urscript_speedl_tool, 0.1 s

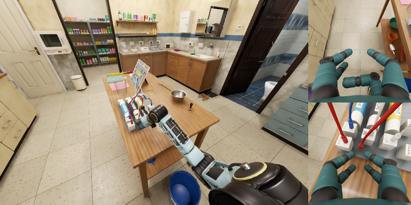R -72 497 470, -43 78 45, 72 0 69, 20, tips 19 -19 131, 19 18 131, -19 20 131, -19 -17 131. L -565 261 159, -33 74 58, 88 0 48, 32, tips 19 24 131, 19 -24 131, -19 -37 131, -19 -22 84. Base. Head -29 35. Camera 572, 0 58 82, 100 0 0

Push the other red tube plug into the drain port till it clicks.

speedl(in_tool([-0.003, 0.008, -0.005, 0.00, 0.00, 0.00]), a=5) # right
rq_move(202) # right
set_thumb([0.000, 0.000, 0.000]) # right
set_index([0.000, 0.000, 0.000]) # right
set_middle([0.000, 0.000, 0.000]) # right
set_ring([0.000, 0.000, 0.000]) # right
speedl(in_tool([0.000, 0.000, 0.000, 0.00, 0.00, 0.00]), a=5) # left
rq_move(181) # left
set_thumb([0.000, 0.000, 0.000]) # left
set_index([0.000, 0.000, 0.000]) # left
set_middle([0.000, 0.000, 0.000]) # left
set_ring([0.000, 0.000, 0.000]) # left
set_base([0.000, 0.000, 0.00])
set_head([0.00, 0.00])
